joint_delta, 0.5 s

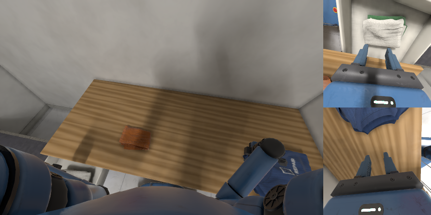R joints 43 -7 125 -1 -106 -116, 319 -445 994, 13 -15 -98, -94 28 -17, 38. L joints 73 1 96 -1 -95 -78, 184 568 876, 0 3 -100, 9 100 3, 50. Torso joints 796. Base. Head 3 54. Camera 102 4 1712, 58 3 -81, 5 -100 0

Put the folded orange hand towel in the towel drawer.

L343477559495475651500 B500500500 E500500
